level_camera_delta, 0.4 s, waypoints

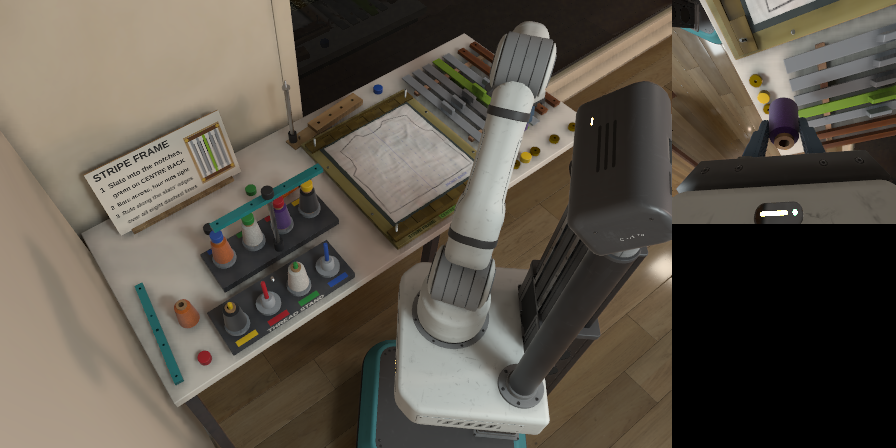R 452 1055 1086, 20 97 9, -40 0 91, 41. Base. Camera 1998, -3 82 57, 100 4 0

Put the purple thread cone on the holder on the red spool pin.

R382489412499512501490 B500500500
